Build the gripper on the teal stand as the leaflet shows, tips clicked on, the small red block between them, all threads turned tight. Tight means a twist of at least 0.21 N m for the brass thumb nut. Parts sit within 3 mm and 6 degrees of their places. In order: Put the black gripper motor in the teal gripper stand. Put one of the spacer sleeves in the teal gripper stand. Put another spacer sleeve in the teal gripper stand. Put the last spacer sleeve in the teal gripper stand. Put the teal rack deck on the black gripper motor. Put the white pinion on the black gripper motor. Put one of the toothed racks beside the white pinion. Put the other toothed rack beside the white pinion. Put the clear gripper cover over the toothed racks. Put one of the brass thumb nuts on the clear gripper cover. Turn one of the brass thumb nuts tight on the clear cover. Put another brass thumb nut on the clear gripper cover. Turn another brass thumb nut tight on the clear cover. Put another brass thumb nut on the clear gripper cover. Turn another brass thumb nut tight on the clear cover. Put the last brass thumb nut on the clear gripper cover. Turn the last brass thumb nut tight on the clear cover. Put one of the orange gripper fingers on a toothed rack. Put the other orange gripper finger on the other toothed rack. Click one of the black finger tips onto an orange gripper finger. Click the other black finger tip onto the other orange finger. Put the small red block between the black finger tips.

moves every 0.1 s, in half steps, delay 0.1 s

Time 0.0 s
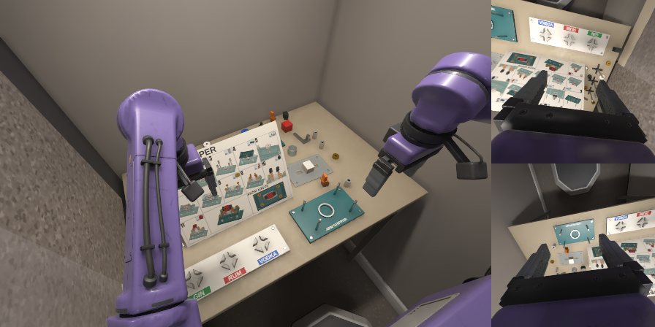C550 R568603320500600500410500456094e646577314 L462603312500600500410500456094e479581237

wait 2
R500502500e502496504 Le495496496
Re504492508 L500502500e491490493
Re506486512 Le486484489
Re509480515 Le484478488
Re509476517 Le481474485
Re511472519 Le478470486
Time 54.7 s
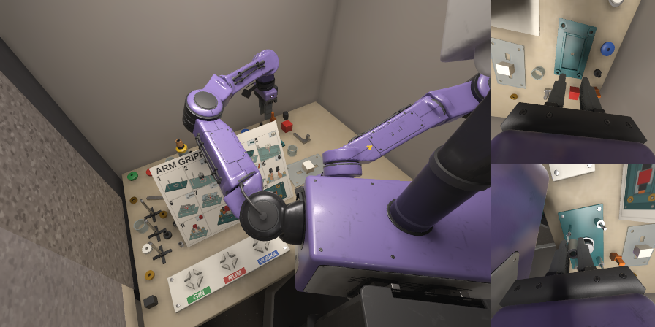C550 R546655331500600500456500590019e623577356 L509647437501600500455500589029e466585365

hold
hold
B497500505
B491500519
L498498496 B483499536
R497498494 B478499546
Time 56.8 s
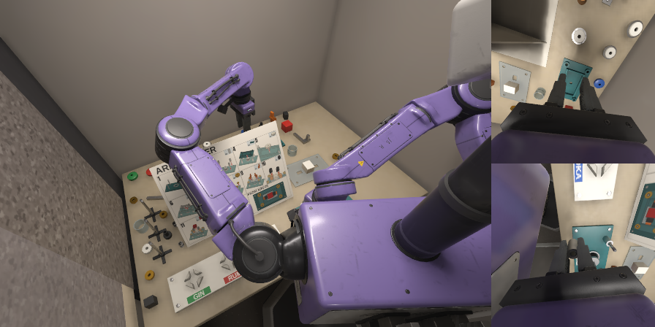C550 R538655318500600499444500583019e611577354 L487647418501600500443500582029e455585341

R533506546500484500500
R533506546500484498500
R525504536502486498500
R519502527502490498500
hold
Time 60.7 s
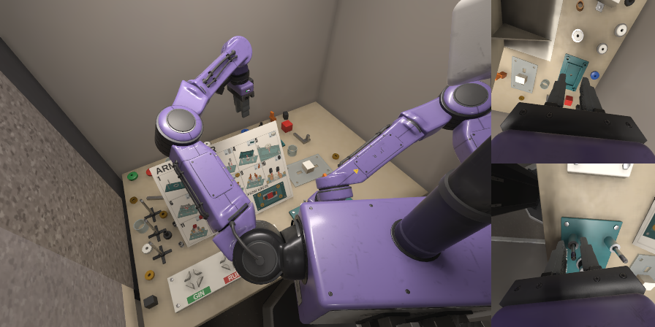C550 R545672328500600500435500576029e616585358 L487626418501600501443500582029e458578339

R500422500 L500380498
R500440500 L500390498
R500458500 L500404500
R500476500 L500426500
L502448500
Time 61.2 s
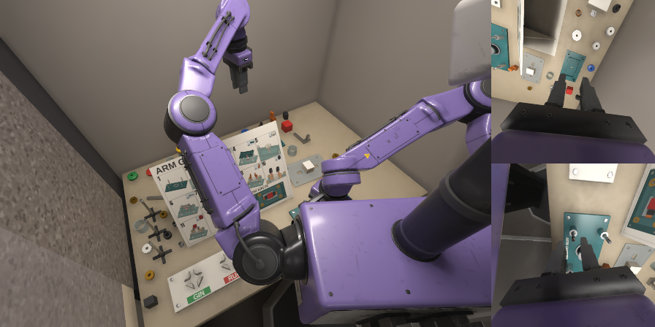C550 R545659328500600500435500576029e620578356 L487602418501600500443500582029e466570339

R500496500 L500470500
hold
hold
hold
hold
B500500503
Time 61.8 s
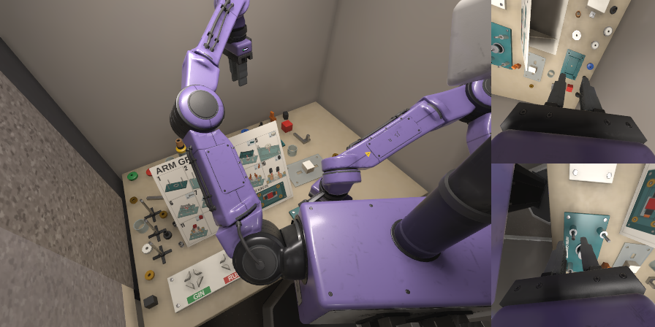C550 R545658328500600500435500576029e621578355 L487597418500600500443500582029e470567340

B499500512
B497500525
R498500500500498500500 L497500497 B495500539
R497500497 B494500552
B493500562
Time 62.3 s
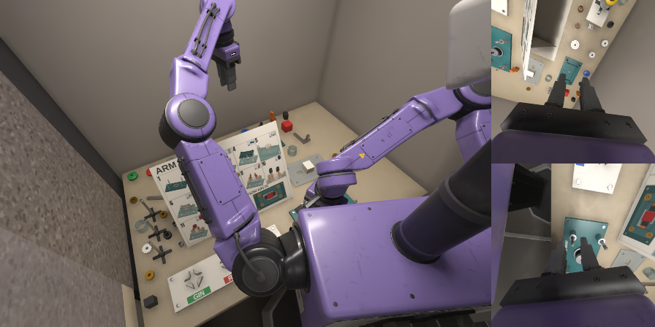C550 R541658326500600500428500570029e615578358 L475597410500600500436500577029e466567333

L497500497 B492500569
L499500497 B492499574
L499498497 B491499577
B491499577
B491499575
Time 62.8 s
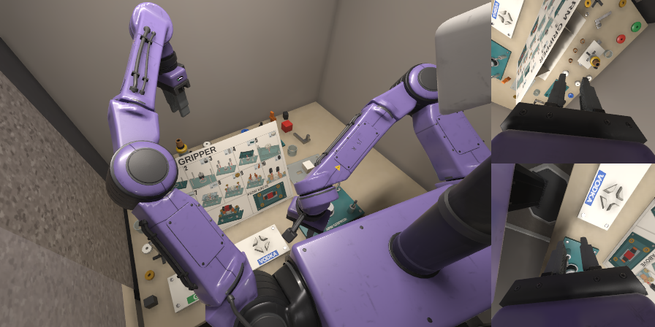C550 R528658314500600500412500548029e592578365 L442597378500600500418500558029e454567302

B492499571
B492500564
L503500503 B493500554
B495500543
B496500531
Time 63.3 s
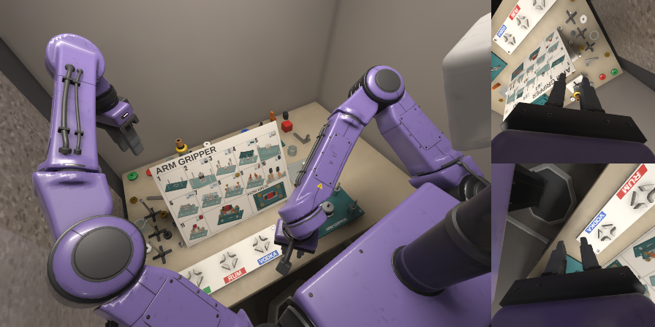C550 R519658302500600500403500526029e569578366 L421597344500600501407500537029e450567271

L503500506 B498500517
hold
L502500506
hold
hold
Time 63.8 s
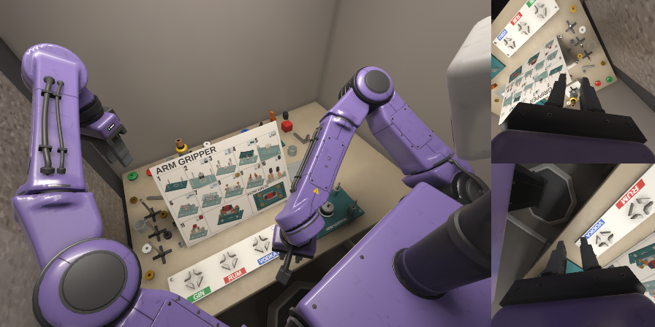C550 R518658299500600500402500522029e563578366 L418597337500600501406500533029e450567264

hold
hold
hold
R501500502
hold
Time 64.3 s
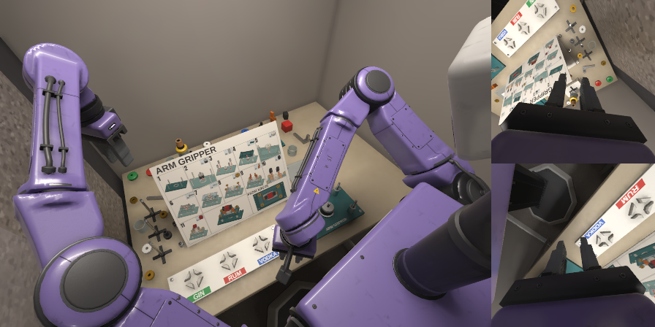C550 R518658299500600500402500522029e563578366 L418597338500600501406500533029e451567264

hold
hold
R516494531500506500500
R534490563500512500500
R553484597500518500500
R563482615500520500540
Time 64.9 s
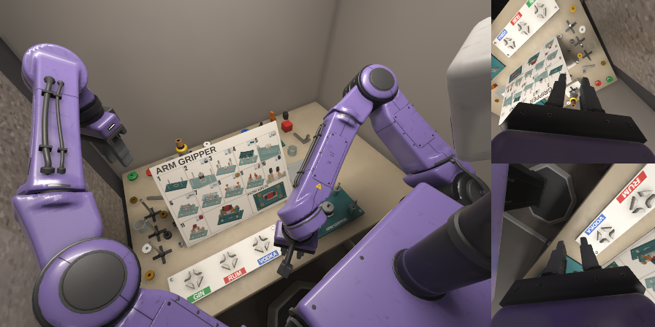C550 R520657303500600500403500525029e568578369 L418597337500600501406500533029e451567264

R564480625500522500540
R560480629500522500540
R552478632502524499530
R547478635502526499500
R538478637502526499500
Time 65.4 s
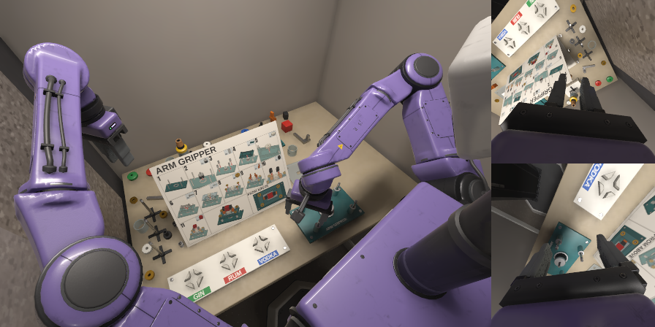C550 R533653329499600499408499540092e598579379 L418597338500600501406500533029e451567264

R529476639502526499500
R521476642502526499500
R512476644502528499500
R502478645502528499500
R491480644502528499500
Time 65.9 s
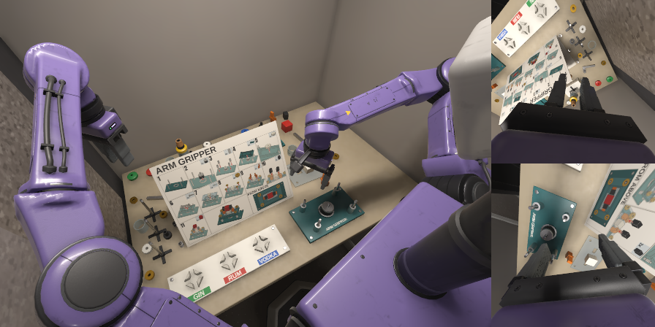C550 R539648359499600499417500557092e620582378 L418597338500600501406500533029e451567264

R478484645503528497500
R468488642503526497500
R458492640502526499500
R449494638503526500500
R440498635503526500500
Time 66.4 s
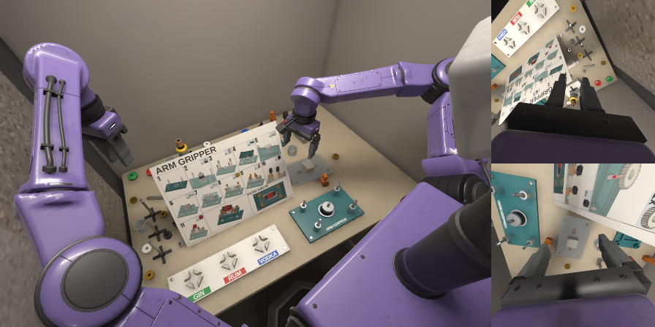C550 R534645389500600499430501572092e617582379 L418597338500600501406500533029e451567264

R435506629503526500500
R430530617503524500500
R429558605503522500500
R429580595504518502500
R429590589503518503500
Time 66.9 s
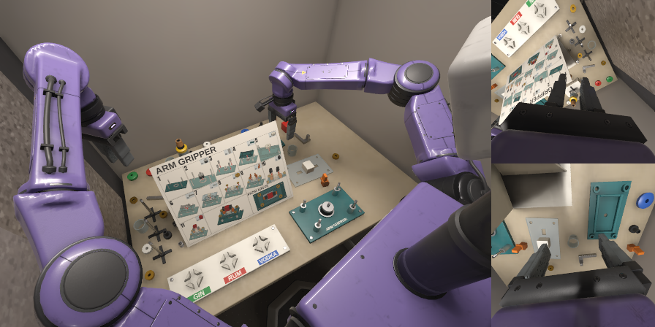C550 R521649415501600499445501583092e597585381 L418597338500600501406500533029e451567264

R432586581503516503500
R439578570503514500500
R450560552503510500500
R464544537504508502500
R477524523
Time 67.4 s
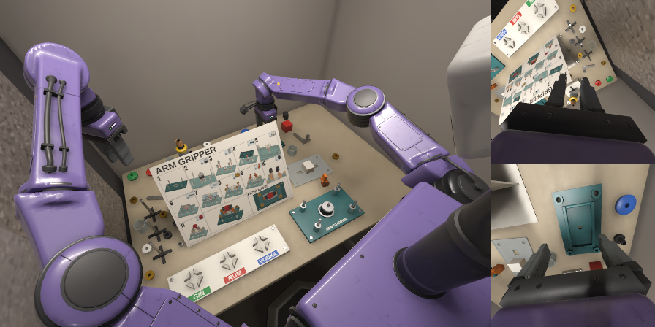C550 R508666431501600499454502589092e572600379 L418597338500600501406500533029e451567264

hold
hold
hold
R497500500500500500500
hold
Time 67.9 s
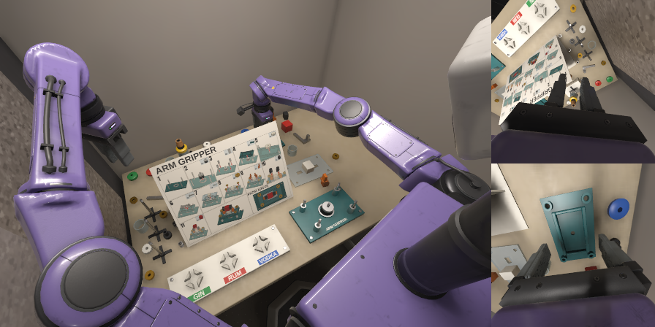C550 R505669434500600500456500590092e566605377 L418597338500600501406500533029e451567264

hold
hold
hold
R504522499
R506546500
R506564500
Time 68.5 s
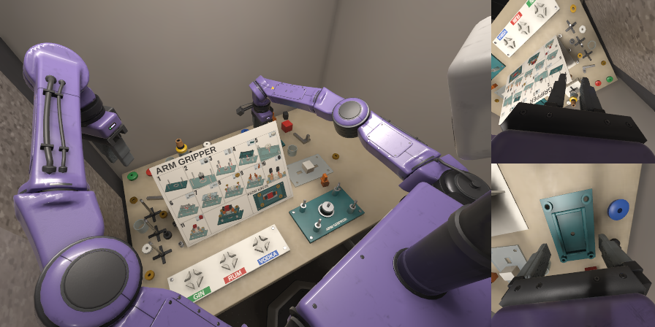C550 R505669434500600500456500590092e566606377 L418597338500600501406500533029e451567264

R503568500
R500560500
R500550500
R500530500
hold
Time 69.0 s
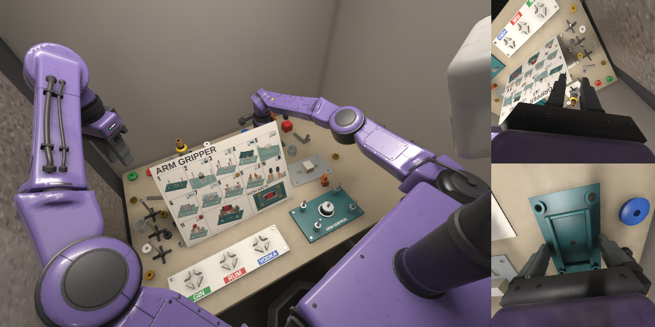C550 R506682434500600500456500590092e565613376 L418597338500600500406500533029e451567264

hold
R501500502500500500460
R501500502500500500460
R500500500500500500460
R500500500500500500490
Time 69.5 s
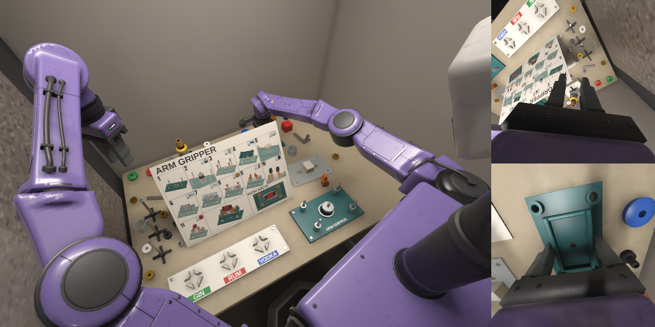C550 R506684434500600500456500590072e564614376 L418597338500600501406500533029e451567264

R500500500500500500490
R500500500500500500490
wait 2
R503466492
R505430485
R509390476
R512370468
R514358464
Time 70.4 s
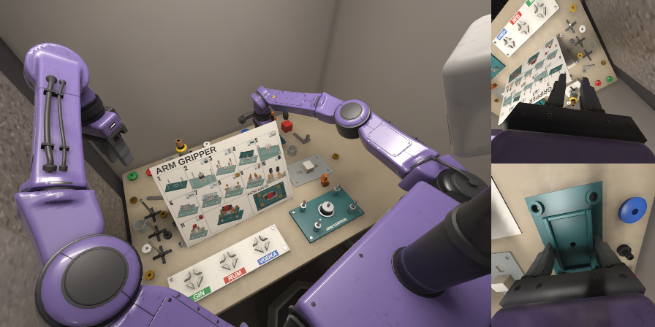C550 R506676432500600500456500590072e570606379 L418597338500600500406500533029e451567264

R514356464
R514358464
R514360464
R512360463
R512360463
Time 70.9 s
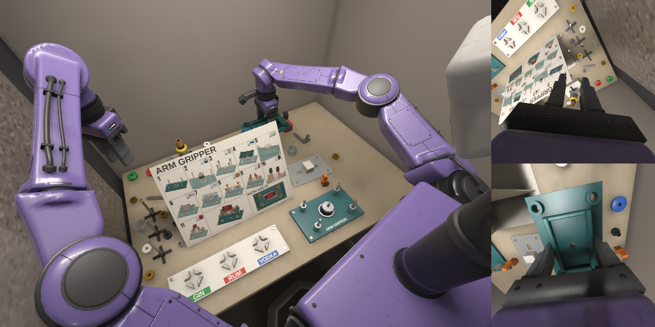C550 R509648425500600500456500590072e580589379 L418597338500600500406500533029e451567264

R512360463
R513362460
R514376456
R516394451
R517422453
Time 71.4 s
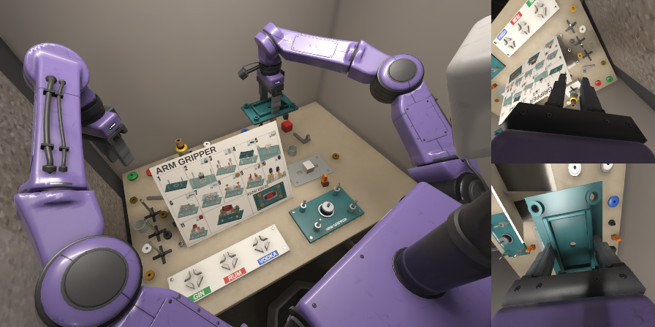C550 R512620417500600500456500590072e583575374 L418597338500600500406500533029e451567264

R514446461
R509470474
hold
hold
hold
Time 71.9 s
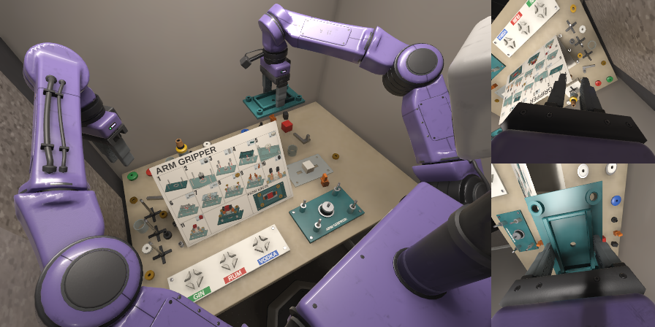C550 R514610410500600500456500590072e587569372 L418597338500600500406500533029e451567264

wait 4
R503494497
hold
hold
hold
R500496497
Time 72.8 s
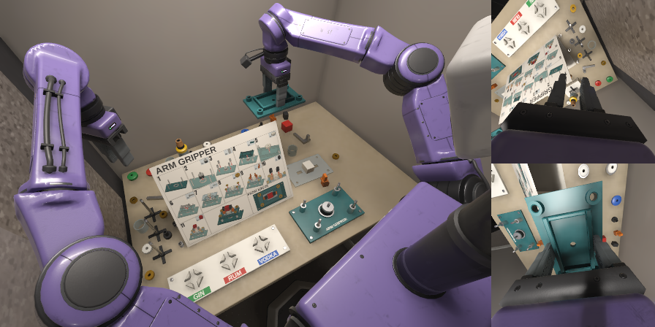C550 R514609410500600500456500590072e588569372 L418597338500600500406500533029e451567264

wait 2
B496500500
B483500500
B467500501
B457500502
B456500503
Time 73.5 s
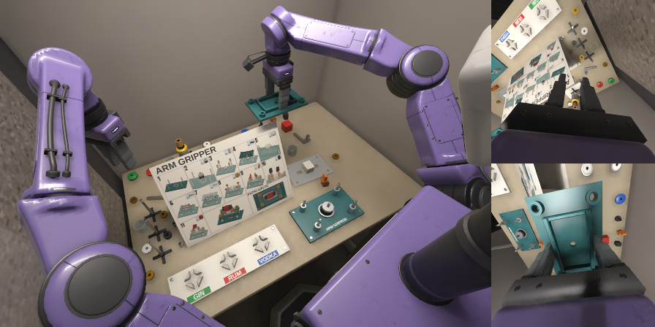C550 R517611407501600499456501590072e592569366 L421598334501600500406501533029e455567259

B462500502
B477500502
hold
hold
hold
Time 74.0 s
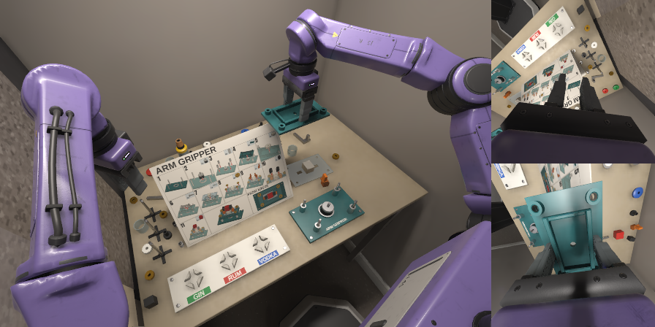C550 R528608390499600501456499590072e601569354 L433596317500600501405499532029e464567245

hold
hold
hold
hold
hold
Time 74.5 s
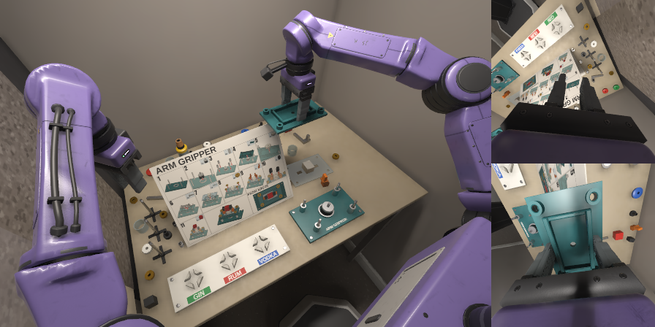C550 R528609391500600500456500590072e601569354 L432596318500600501405500533029e464567246

hold
hold
hold
hold
R514512477
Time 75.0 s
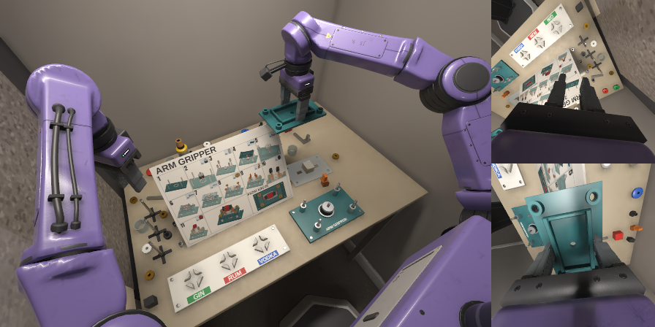C550 R527609392500600500456500590072e601569354 L431597319500600500405500533029e464567246

R530530455
R546550431
R555562417
R557576413
R555584417
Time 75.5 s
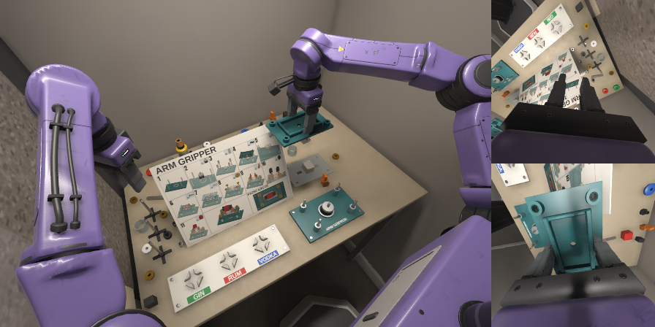C550 R533617383500600501456499590072e613571356 L431597319500600500405500533029e464567246

R552588420
R551590421
R552588420
R554588419
R554588419
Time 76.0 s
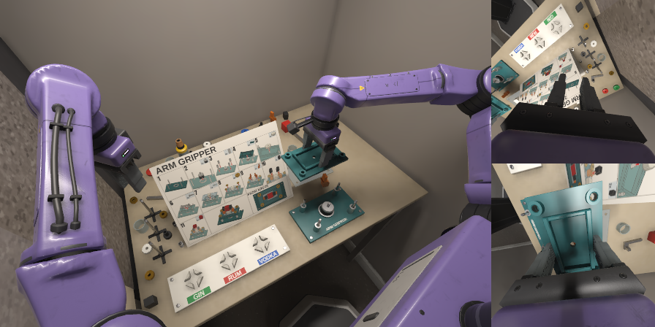C550 R545636366500600500456499590072e629578359 L431597319500600500405500533029e464567246

R551586421
R546580428499498498500
R540568436
R532552451
R522536465
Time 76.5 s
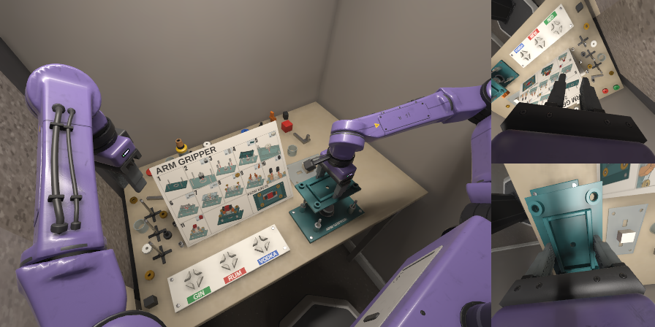C550 R555655350500600500456500590072e637586360 L431597319500600500405500533029e464567246

R514518480
hold
R502500496
hold
hold
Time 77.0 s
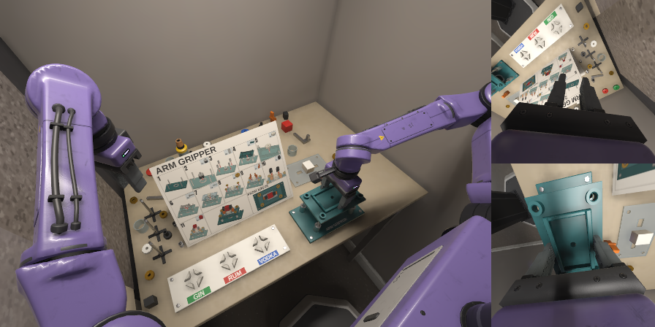C550 R558660345500600500455500589072e639588361 L431597319500600500405500533029e464567246

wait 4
R500498500
hold
hold
R498506501
R497516500
R497520500
R497518500
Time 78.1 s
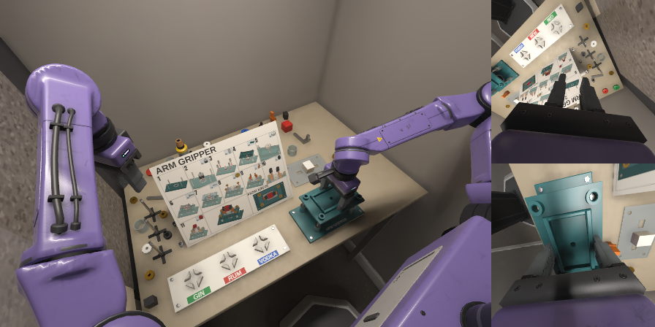C550 R558662345500600500455500589072e638588361 L431597319500600500405500533029e464567246

R498510501
R500504500
hold
hold
hold
R502518499
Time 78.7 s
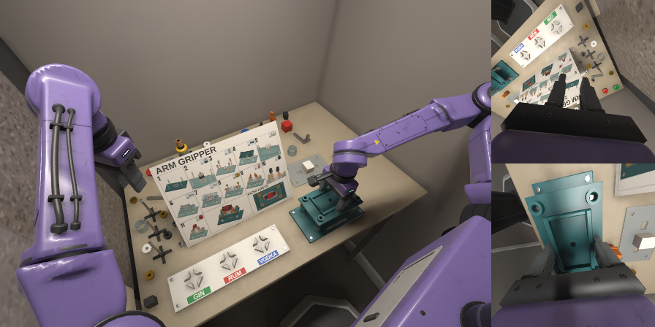C550 R557664346500600500455500589072e637589362 L431597319500600500405500533029e464567246

R500538500
R502546499
R500536500
R500520500
hold
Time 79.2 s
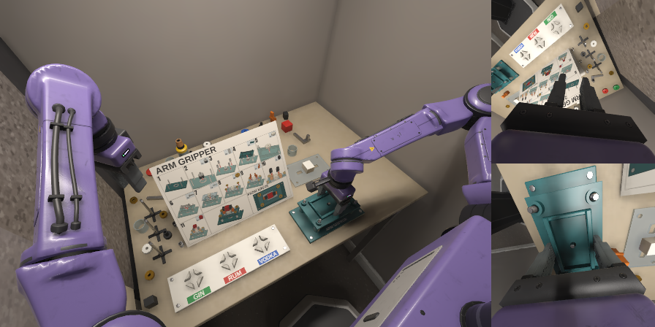C550 R557672346500600500455500589072e636591363 L431597319500600500405500533029e464567246

hold
hold
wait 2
R500502500500500500510 L490528498500492500500
R500496500 L479560497500482500500
R498472501 L465592496500472500500
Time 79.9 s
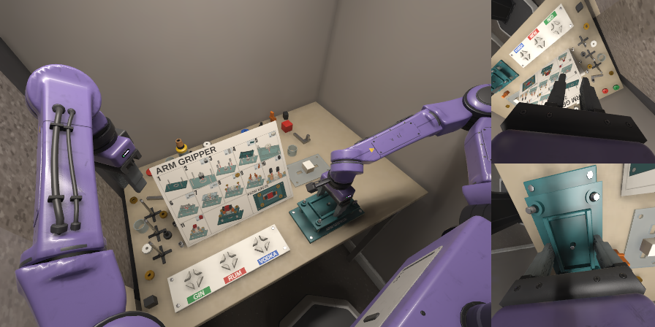C550 R557672346500600500455500589082e636592363 L431598319500600501405500532029e464568245

R496444511 L456610496500468500510
R490432540 L455618494500464500500e467542484
R481434572 L455622494500464500500
R475446599 L455622494502464499500
R472454612 L454622495500464500500
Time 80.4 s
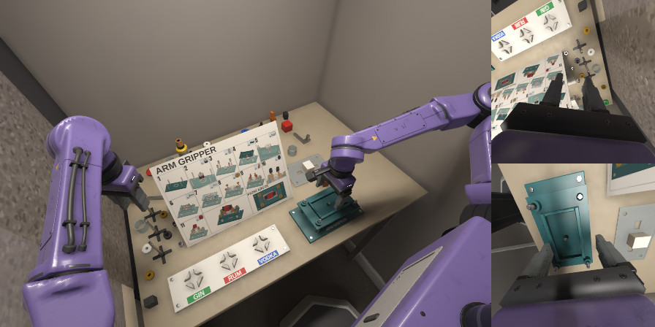C550 R556662351500600500455500589082e637589361 L423620318500600500400500509039e458575242

R472458617 L454622495500464500500
R471458616 L455622494501464502500e478548506
R472458617 L455622494501464502500e481552509
R469458617 L457622493501464502500e482554513
R469460617 L458624494500466500500e489556520
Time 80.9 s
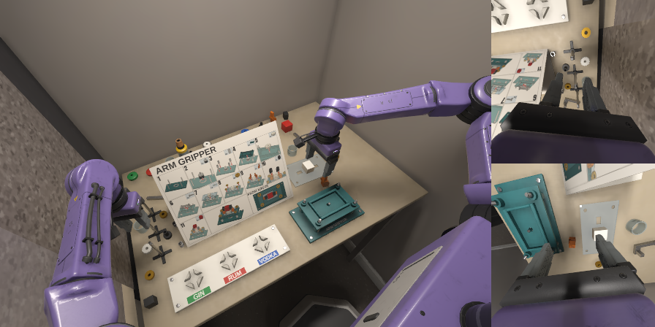C550 R550653376500600499455501589082e632585362 L413646317500600500402500482039e453585243

R471462616 L459622496500468500500e493558525
R474466607 L465612496500472500500e495558525
R478474593 L470596497501478502500
R484492567 L480574499501484502500
R492512539 L486552499501488502500
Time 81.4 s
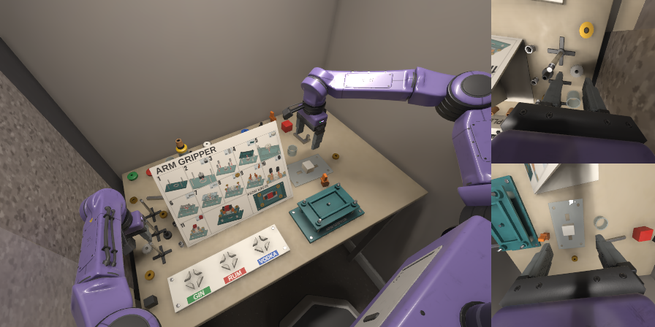C550 R544645399500600499455501589082e619583363 L405671316501600500408501461039e451597249

R497518518 L492528499
L497512500
hold
hold
hold
